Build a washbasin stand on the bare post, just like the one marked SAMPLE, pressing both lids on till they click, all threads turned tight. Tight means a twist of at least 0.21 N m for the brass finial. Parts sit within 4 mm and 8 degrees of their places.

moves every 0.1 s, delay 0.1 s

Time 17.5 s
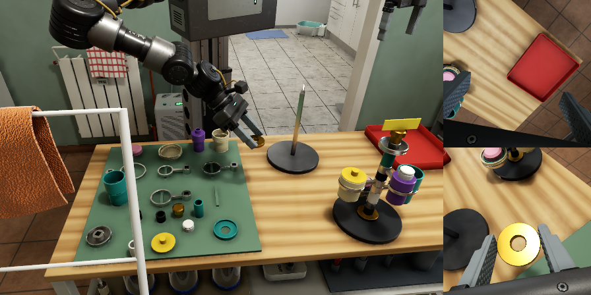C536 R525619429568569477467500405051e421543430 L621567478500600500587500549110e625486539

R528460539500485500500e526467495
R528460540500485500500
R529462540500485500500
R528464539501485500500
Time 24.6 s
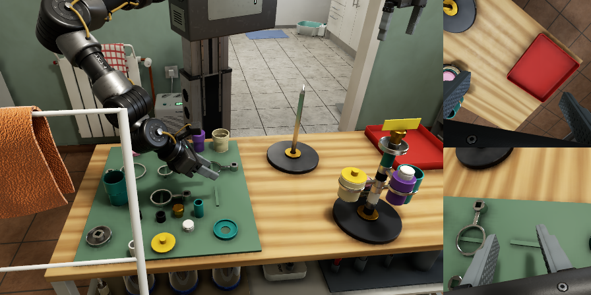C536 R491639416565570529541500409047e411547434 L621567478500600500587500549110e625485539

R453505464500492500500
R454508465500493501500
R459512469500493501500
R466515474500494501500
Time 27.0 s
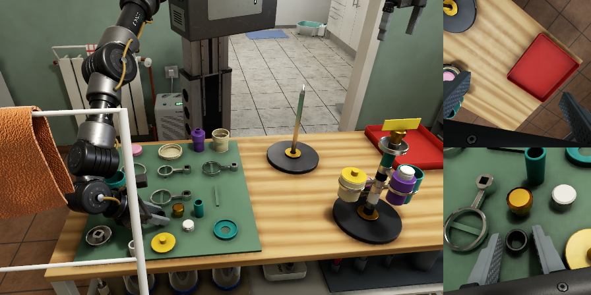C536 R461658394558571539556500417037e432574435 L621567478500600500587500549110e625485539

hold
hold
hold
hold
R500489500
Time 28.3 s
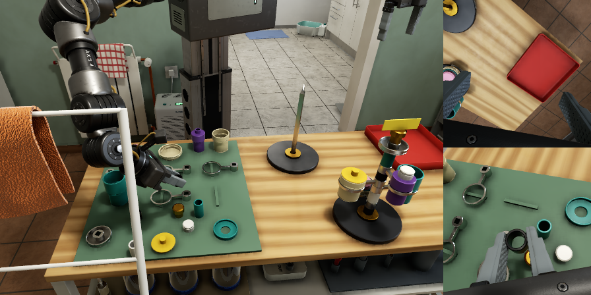C536 R475632404558571539556500417023e418542431 L621567478500600500587500549110e625486539

R543464531
R544466531
R544468531
R545469532
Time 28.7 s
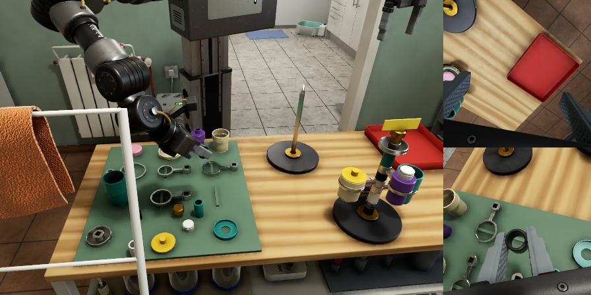C536 R491619415558571539556500417023e414535433 L621567478500600500587500549110e625485539

R546470532
R546471532
R547473533
R547474533
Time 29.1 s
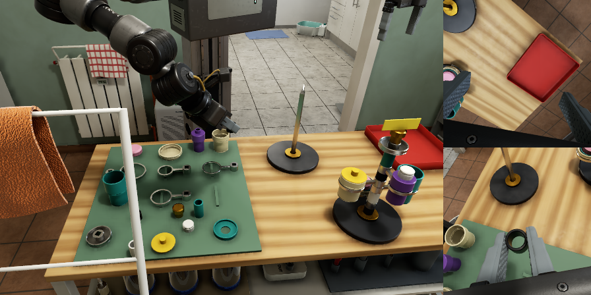C536 R509608427558571539556500417023e417531432 L621567478500600500587500549110e625485539

R547475533e526489494
R547475533
R548476534
R547478534
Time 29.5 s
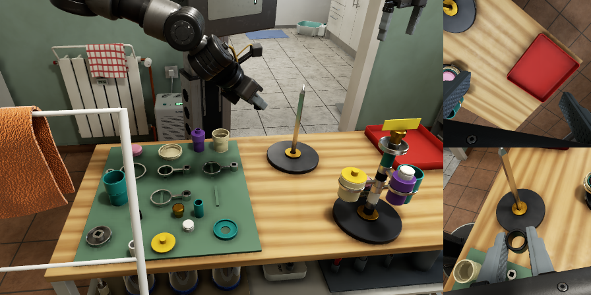C536 R527598440558571539556500417023e427527430 L621567478500600500587500549110e625486539

R547480533
R543483530
R538488526e535493499
R529494521e528494500
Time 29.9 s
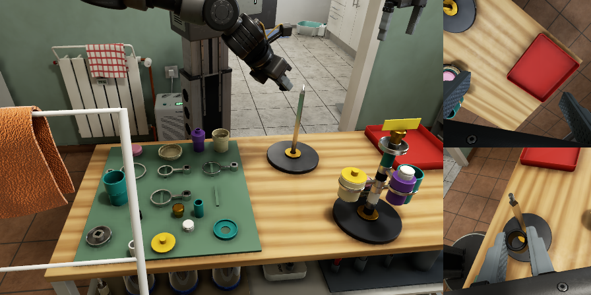C536 R545591452558571539556500417023e441524428 L621567478500600500587500549110e625485539

R521499515
R511502508
hold
hold
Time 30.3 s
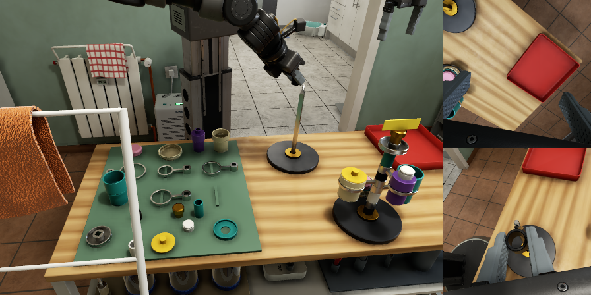C536 R552591457558571539556500417023e450523428 L621567478500600500587500549110e625485539

hold
hold
R505500504
R510500507
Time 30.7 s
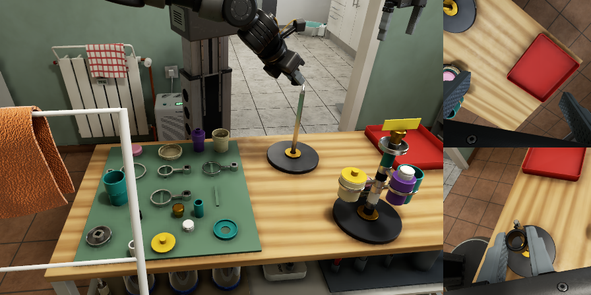C536 R552591457558571539556500417023e450523428 L621567478500600500587500549110e625485539

R513500509
R513501509
R512503509
R510506508
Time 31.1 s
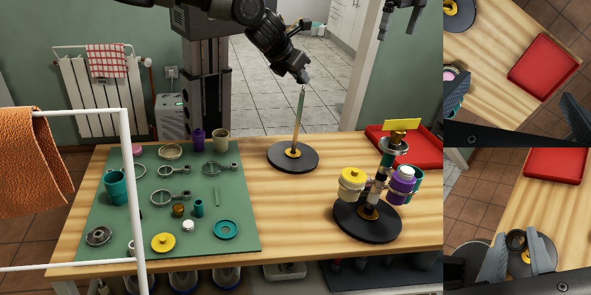C536 R556591460558571539556500417023e455524428 L621567478500600500587500549110e625485539

R506510504
R502515501
R500519500
R499521500
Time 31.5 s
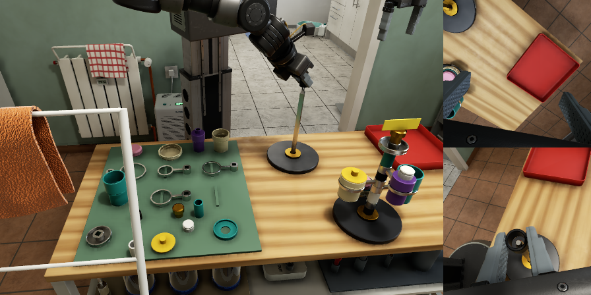C536 R559595462558571539556500417023e458526428 L621567478500600500587500549110e625485539

R499521500
R500523500
R500530500
R499537500
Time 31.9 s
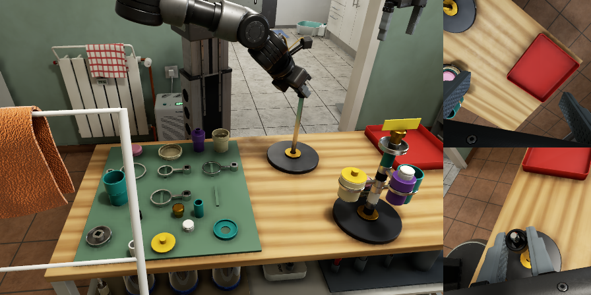C536 R559603462558571540556500417023e459532428 L621567478500600500587500549110e625485539

R499544500
R500548500e507530502
R499551500e509531503
R500551500e509532505
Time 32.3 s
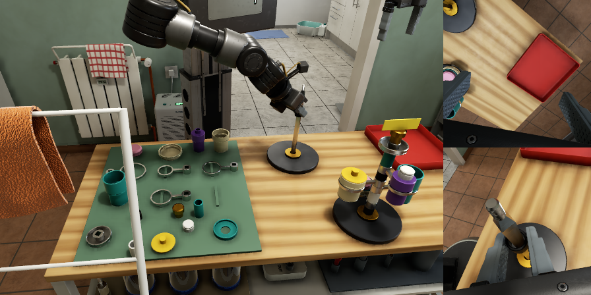C536 R559621462558571540556500417023e461543428 L621567478500600500587500549110e625485539

R499551500
R500549500
R499545500
R499538500
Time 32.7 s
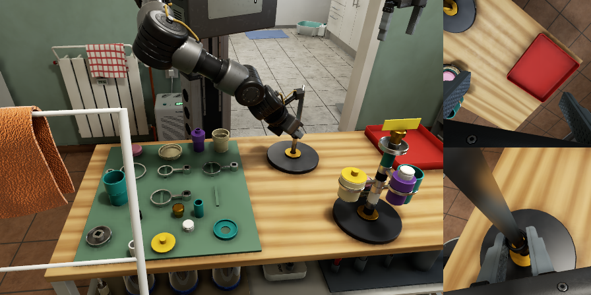C536 R559641462558571540556500417023e465555430 L621567478500600500587500549110e625485539

R499529500
R499522500
R500515500
R499512500
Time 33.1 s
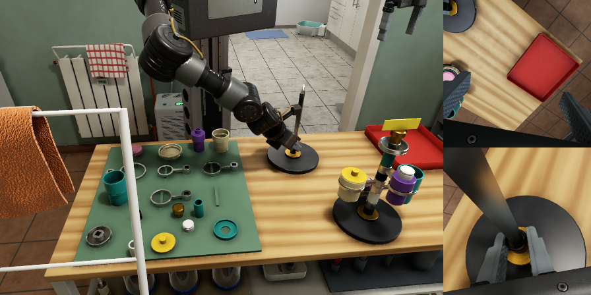C536 R559650462558571540556500417023e467564433 L621567478500600500587500549110e625485539

hold
R500503500
hold
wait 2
R500500500500500500512
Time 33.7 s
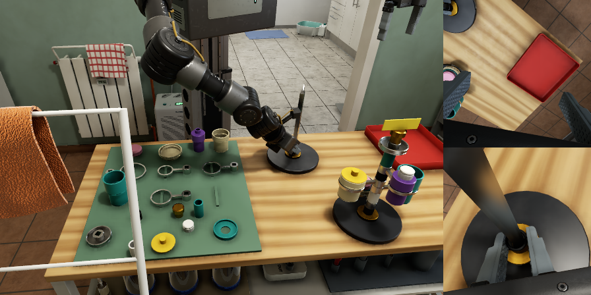C536 R559654462558571539556500417023e467566434 L621567478500600500587500549110e625485539

hold
hold
hold
R495498497
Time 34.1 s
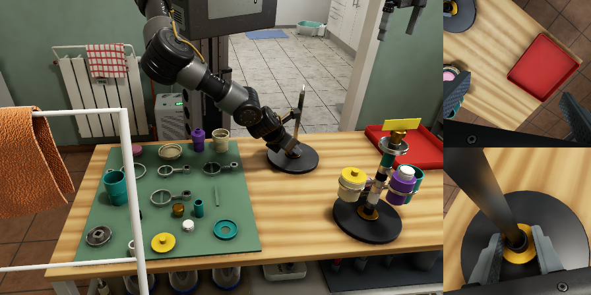C536 R559654462558571539556500417035e467566434 L621567478500600500587500549110e625485539

R488495492
R480493487
R476491484
R471488482500501500500
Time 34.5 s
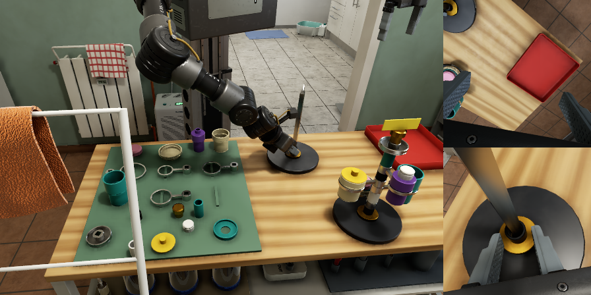C536 R555652460558571539556500417035e464564432 L621567478500600500587500549110e625485539

R466484482500502500500
R458484483500503500500
R450484483500504500500
R444487484500504500500e447481497
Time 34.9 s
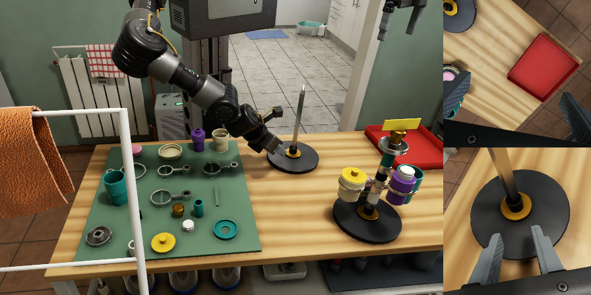C536 R543647453559571538554500416035e450559429 L621567478500600500587500549110e625485539

R442489486501504500500e445483501
R441492488501504500500e443486506
R440493490501504500500e444490510
R440495491500504500511
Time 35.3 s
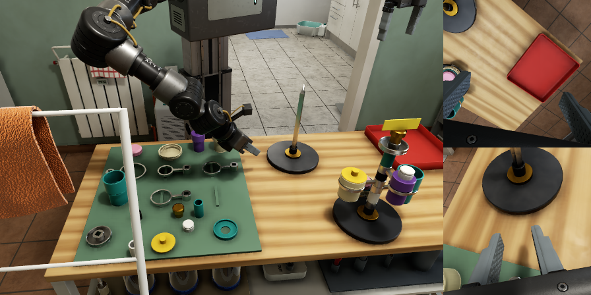C536 R521643447561571534549500413035e429553430 L621567478500600500587500549110e625486539

R440496491500504500500e443496519
R440498492500504500500
R439499493500504500500
R440499494500504500500
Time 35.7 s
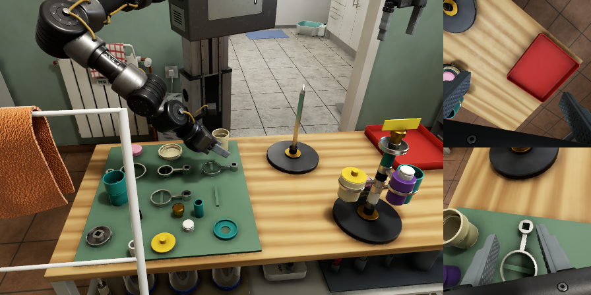C536 R498641444563571531544500410046e407550437 L621567478500600500587500549110e625485539

R440500493501504500500
R440501494501504500500
R440502494500504500500
R439502494500504500500
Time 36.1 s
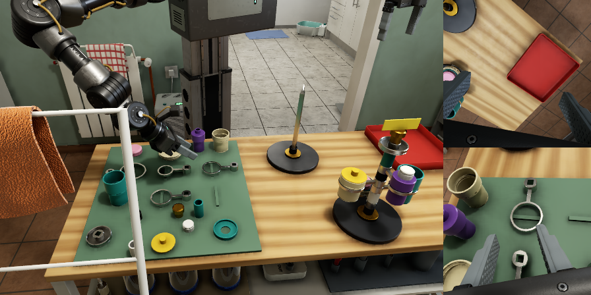C536 R474641441565571528539500408046e389548447 L621567478500600500587500549110e625485539

R439503495500504500500
R439504495500504500500
R440505496500504501500
R440506496500504501500
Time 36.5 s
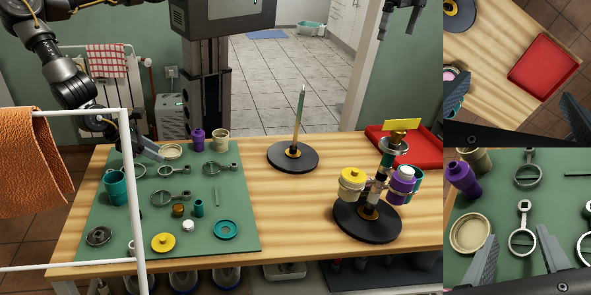C536 R451642439567571524534499406046e376545459 L621567478500600500587500549110e625485539

R441507496501504500500
R445508497501504500500
R451510497500503500500
R461511498500502500500
